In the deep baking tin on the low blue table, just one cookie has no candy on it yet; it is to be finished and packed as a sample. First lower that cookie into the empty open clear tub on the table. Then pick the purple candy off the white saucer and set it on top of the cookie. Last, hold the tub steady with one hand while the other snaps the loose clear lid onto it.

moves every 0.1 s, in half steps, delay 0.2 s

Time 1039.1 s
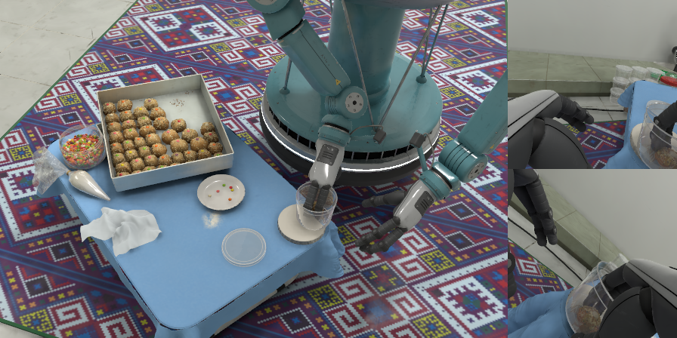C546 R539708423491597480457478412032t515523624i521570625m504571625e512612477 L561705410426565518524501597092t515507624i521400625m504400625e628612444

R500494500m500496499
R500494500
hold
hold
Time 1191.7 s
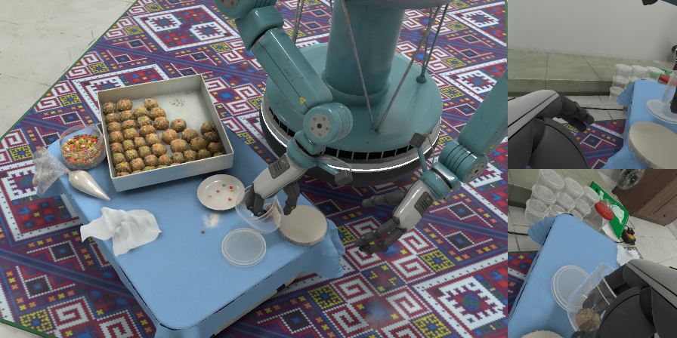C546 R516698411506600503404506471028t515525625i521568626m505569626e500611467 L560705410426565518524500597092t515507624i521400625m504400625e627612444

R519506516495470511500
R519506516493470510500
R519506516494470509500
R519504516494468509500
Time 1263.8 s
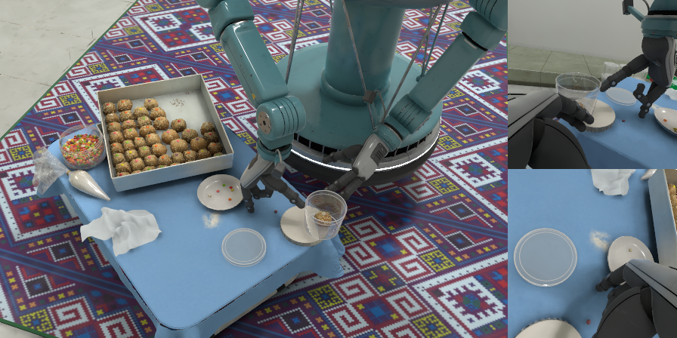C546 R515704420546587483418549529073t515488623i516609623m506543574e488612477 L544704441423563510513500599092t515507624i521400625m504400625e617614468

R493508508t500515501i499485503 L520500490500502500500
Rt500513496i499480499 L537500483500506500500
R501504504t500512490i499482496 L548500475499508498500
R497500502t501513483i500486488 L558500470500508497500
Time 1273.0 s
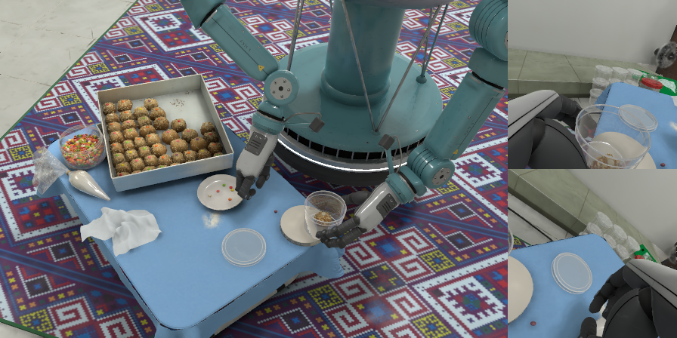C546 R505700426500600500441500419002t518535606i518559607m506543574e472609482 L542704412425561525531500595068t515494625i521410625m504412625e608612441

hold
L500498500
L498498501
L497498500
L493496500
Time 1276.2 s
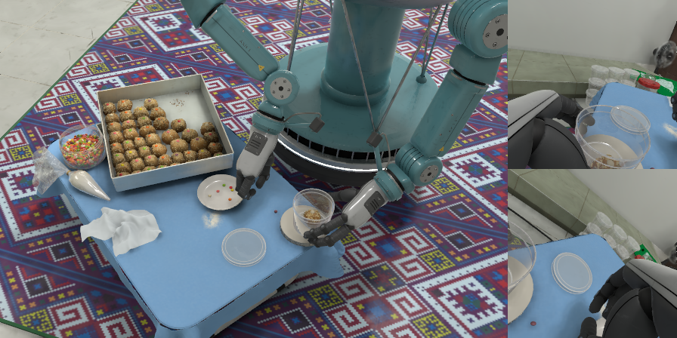C546 R505700426500600500441500419002t518535606i518559607m506543574e472609482 L537704413425561525531500595089t514505625i521400625m504401626e598611441

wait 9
L502500499
R502500499500498500500 L503500498e516504501
R504502499 L508500497e523504501
R504502499500498500500 L512502496e522504499
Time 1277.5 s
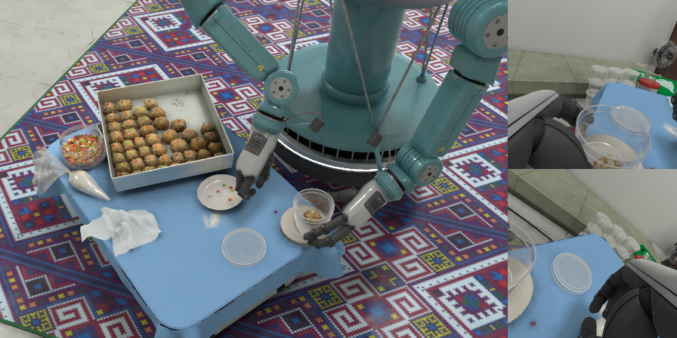C546 R505700426500600500441500419002t518535606i518559607m506543574e472609482 L537704413425561525531500595092t515506625i521399625m504400625e599611441

R507502500498498501500 L514500495e523504498
R509502499498496501500 L519500491e529504499
R510504500501496502500 L521498492e529502499
R510504500501496502500 L523500491e525502497
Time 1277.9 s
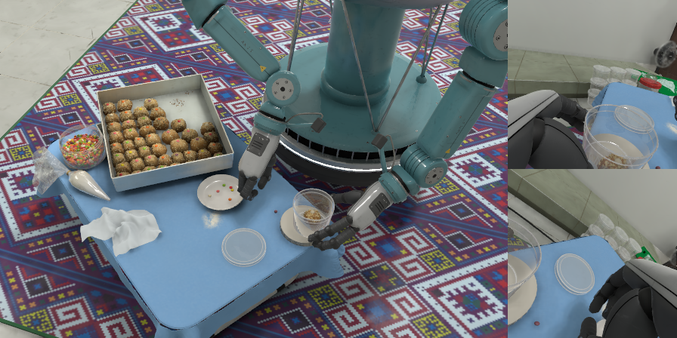C546 R507701426500600500443499418002t518535606i518559607m506543574e473610482 L540704412425561525531500595092t515506625i521399625m504400625e605612440

R512504499498496501500 L524500492e525502497
R512506499498496501500 L527500493e525500497
R512508499501496502500 L530500493e525500497
R512508499501494502500 L530500493e525500497
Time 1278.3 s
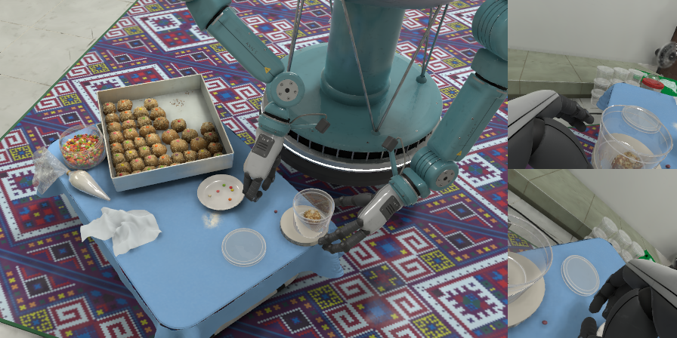C546 R509702426499600499445499416002t518535606i518559607m506543574e475610481 L545704410425561525531500595092t515506625i521399625m504400625e610612440

R513508498498494501500 L532500494499498498500e530500500
R512510499498494501500 L532500496499496498500e535500504
R512512499 L532502499498494497500
R509512499501496502500 L530502500499496496500
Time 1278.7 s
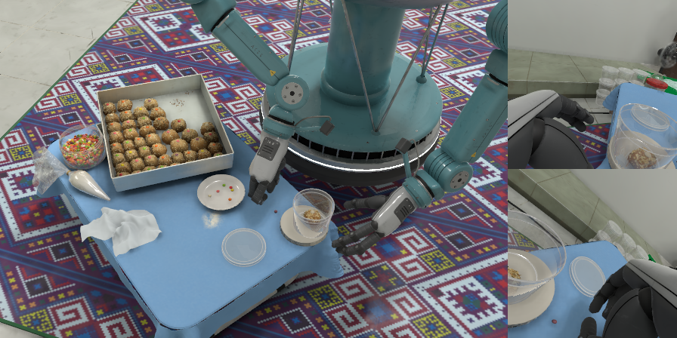C546 R511704426497600499449498414002t518535606i518559607m506543574e478611480 L552704409425562523530500595092t515506625i521399625m504400625e617612440

R509512499498496501500 L528500504499496496500
R508514497498496501500 L526500508498494497500
R508516497 L523502515498494497500
R505516496 L519502516499496498500
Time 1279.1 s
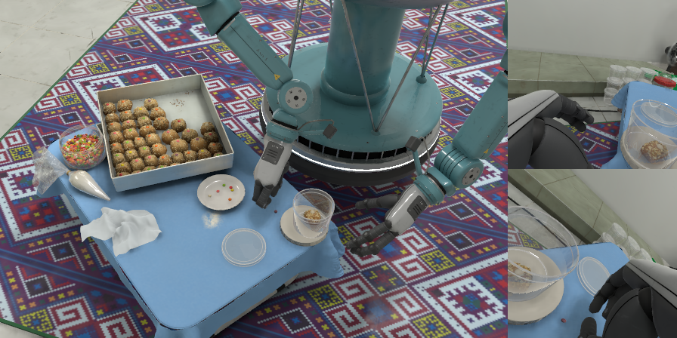C546 R513707425496600499451497413002t518535606i518559607m506543574e481611479 L558705409426564520526500597092t515506625i521399625m504400625e624612443

R503514498 L514500519499498498500
R504512499 L511500525
R502512499 L507500527
R503510498 L503500528
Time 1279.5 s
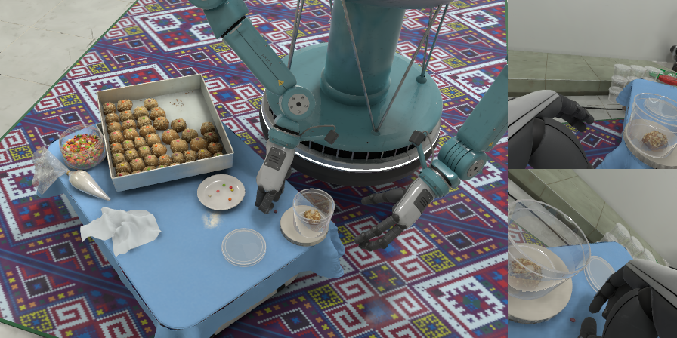C546 R514710425496600499451497413002t518535606i518559607m506543574e485612478 L561705413427566518524501597092t515506625i521399625m504400625e628612447

R502506499 L502500526
R500504500 L500500527
L500500527
L499500523
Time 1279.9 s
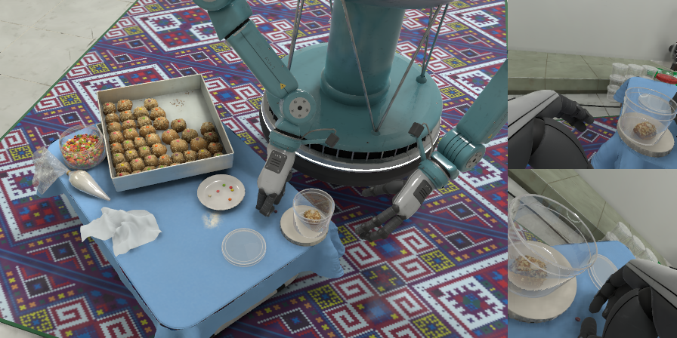C546 R514711425496600499451497413002t518535606i518559607m506543574e487612477 L562705419427566518524501597092t515506625i521399625m504400625e630612451

L499500518
L499500516
L498500511
hold
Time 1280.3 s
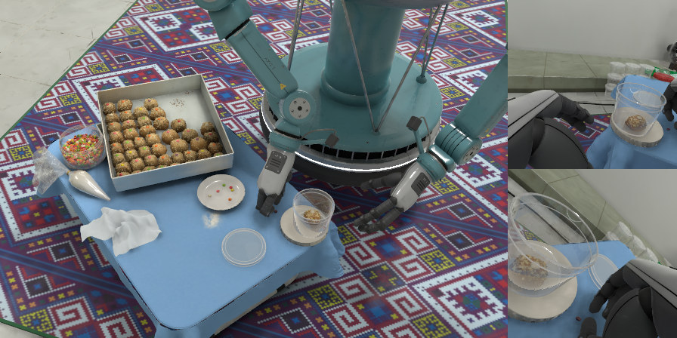C546 R515711425496600499451497413002t518535606i518559607m506543574e487612477 L562705423427566518524501597092t515506625i521399625m504400625e631612454

L500500503
hold
hold
hold
R505504496
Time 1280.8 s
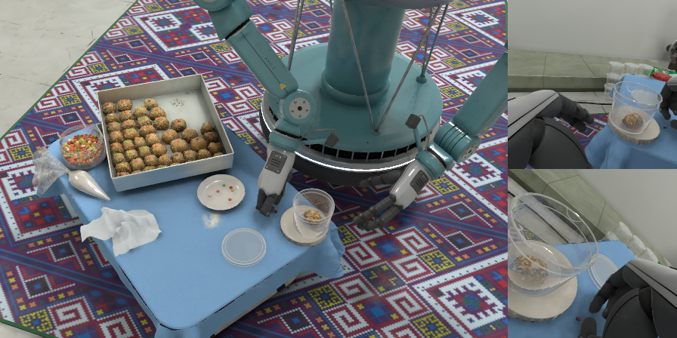C546 R515711425496600499451497413002t518535606i518559607m506543574e487612477 L562705424427566518524501597092t515506625i521399625m504400625e631612455

R510508493
R508510494502498499500
R500512497
R500510500500500500500
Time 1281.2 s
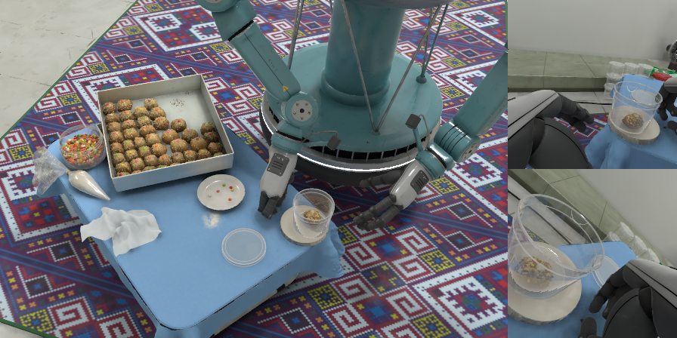C546 R516713424497600499452498412002t518535606i518559607m506543574e489612476 L562705424427566518524501597092t515506625i521399625m504400625e631612455

R502508499
R500506500
hold
hold
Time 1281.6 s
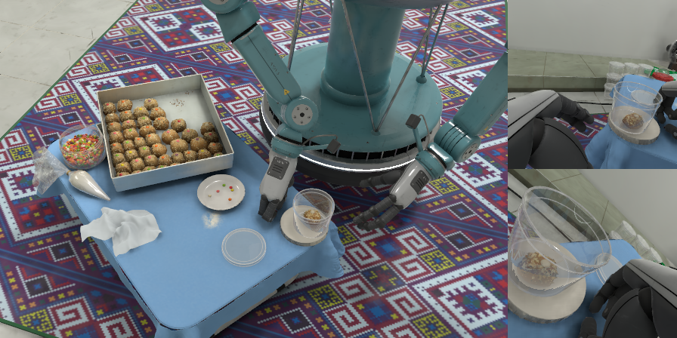C546 R516715424497600499452498412002t518535606i518559607m506543574e492612476 L562705424427566518524501597092t515506625i521399625m504400625e631612454

hold
hold
R500504500
R500506500
R500504500
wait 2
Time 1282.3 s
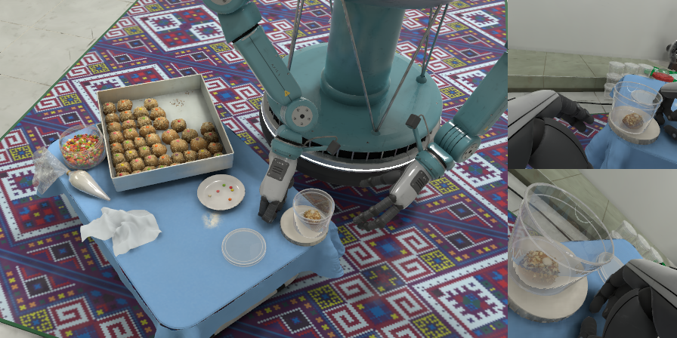C546 R516715424497600499452498412002t517535606i518559607m506543574e492612475 L562705424427566518524501597092t515506625i521399625m504400625e631612454

R498502501i499501501
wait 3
R498500501i499502501
hold
hold
R498500501
hold
